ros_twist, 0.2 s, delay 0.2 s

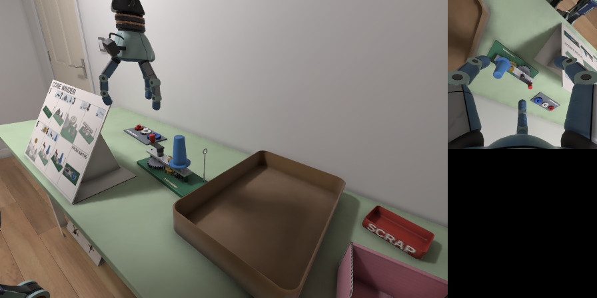R 355 -211 282, -1 0 -100, 10 100 0, 116, tips 0 -67 147, 57 33 147, -57 33 147. Base. Camera -2 -637 403, 81 39 -43, 47 -88 8

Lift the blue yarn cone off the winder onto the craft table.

twist: {linear: {x: 0.160, y: -0.092, z: -0.122}, angular: {x: -0.02, y: 0.00, z: -0.28}}
gripper: {position: 0.087}
thumb: {thumb_x: 0.000, thumb_y: 0.029, thumb_z: 0.001}
index: {index_x: -0.030, index_y: -0.016, index_z: 0.001}
middle: {middle_x: 0.030, middle_y: -0.016, middle_z: 0.001}
cmd_vel: {linear: {x: 0.000, y: 0.000}, angular: {z: 0.00}}
